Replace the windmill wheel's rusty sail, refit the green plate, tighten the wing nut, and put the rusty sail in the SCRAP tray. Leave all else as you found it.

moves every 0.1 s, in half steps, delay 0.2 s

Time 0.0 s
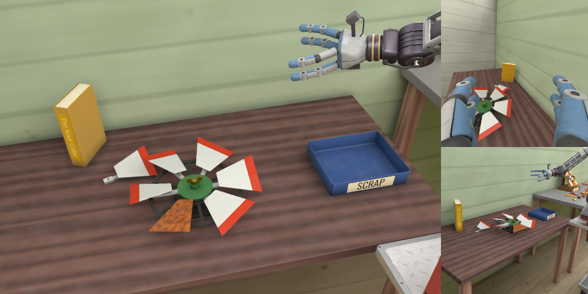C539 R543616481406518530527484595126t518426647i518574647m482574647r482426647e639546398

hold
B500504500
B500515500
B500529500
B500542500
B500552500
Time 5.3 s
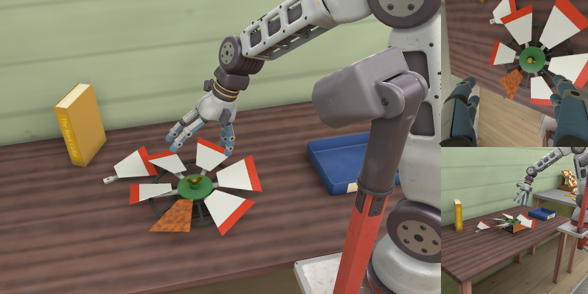C539 R481662451462592496587537533126t518426647i518574647m482574647r482426647e566552404

R489510516504524491500
R487506515506522492500
R490506515505520493500
R488504514505518496500
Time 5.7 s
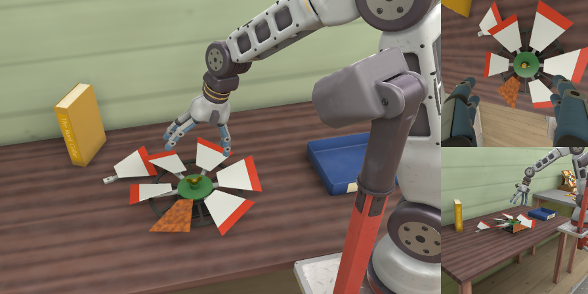C539 R479664455469595504594530518126t518426647i518574647m482574647r482426647e562553405

R488502514505516496500
R489502512504514498500
R489502509506514499500
R490500508506512499500
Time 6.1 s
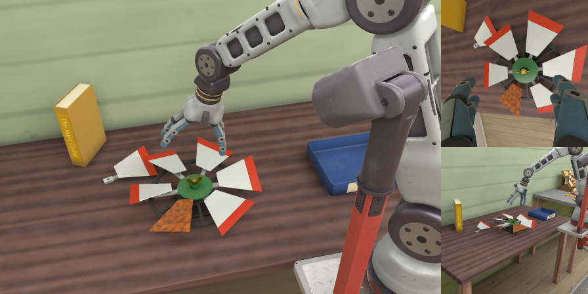C539 R477665458473595511596527507126t518426647i518574647m482574647r482426647e560554406

R493500507503508500500
R495500507503506500500
R495500504503506500500
hold
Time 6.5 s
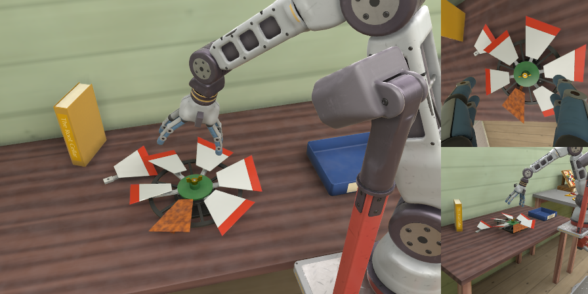C539 R475665460474595516597526501126t518426647i518574647m482574647r482426647e558555406

hold
hold
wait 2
Rt500512505i500494503m500494503r500506503
Rt500544510i500482507m500482507r500518507
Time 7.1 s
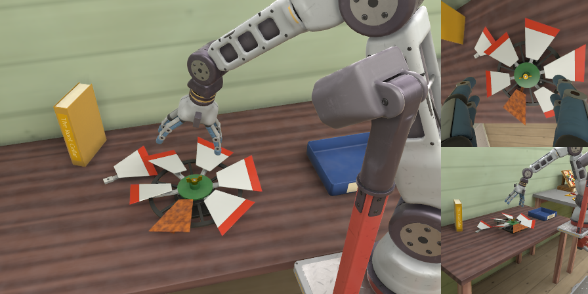C539 R474665460474595517597526500126t518426647i518574647m482574647r482426647e558555406

Rt500574505i500459510m500459510r500541510
Rt500592484i500447507m500447507r500553507
Rt500571476i500452502m500452502r500548502
Rt500539480
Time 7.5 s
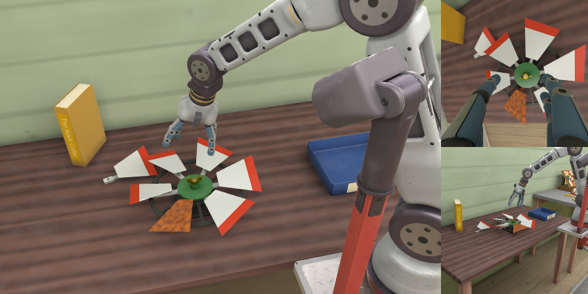C539 R474665460474595517597526500025t518499654i518540657m482540657r482460657e558555406

Ri500489499m500491499r500509499
Rt498509493i500484498m500497498r500503498
Rt492501496i500472487m500490488r500510488
Rt487487501i500472469m500494471r500506471
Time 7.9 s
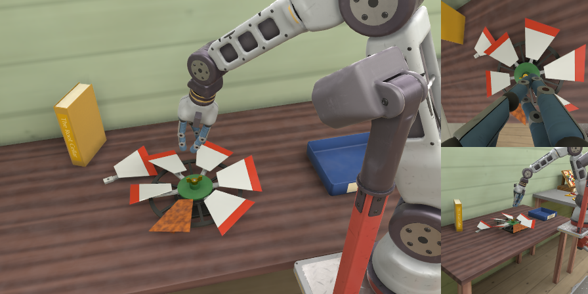C539 R474665460474595517597526500000t518523644i518533658m482512656r482488656e558555406

Rt487478503i500483455m500502460r500498460
Rt491484501i500490462m500504463r500496463
Rt497493499m500503481r500497481
Rt496495499i500504493m500502495r500498495
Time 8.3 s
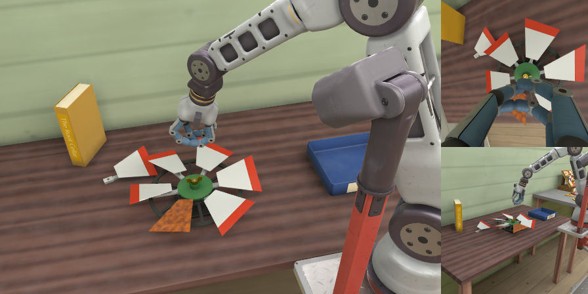C539 R474665460474595517597526500000t504503646i518509618m482508617r482492617e558555406

Rt497496500i500501495m500503497r500497497
R500502500t498497501m500502497r500498497
R503522495497494500500
R507550490497486500500
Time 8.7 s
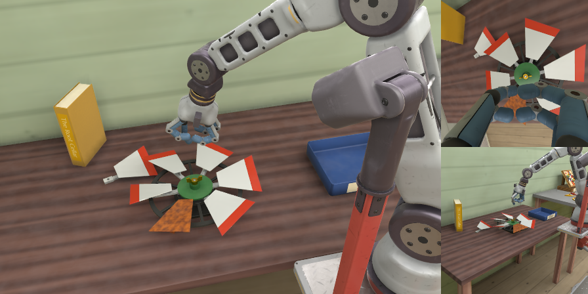C539 R474665460474595517597526500000t500499646i518512609m482511609r482489609e558555406

R510568490499480502500t500499501i500499500
R512574486500478503500t500501500i500499499
R512568486502478501500t500501500
R509560487502480501500
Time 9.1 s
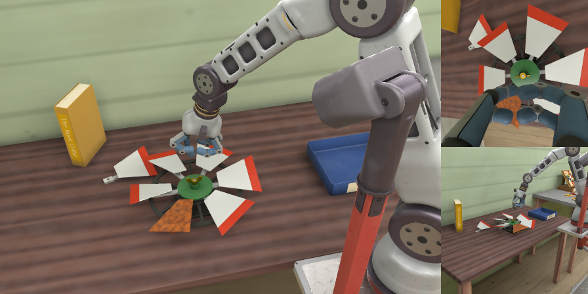C539 R476678458471595512595527513000t500499647i518512609m482511609r482489609e554557409

R507550490502486501500
R506542492501490498500
R503524495
R501510498
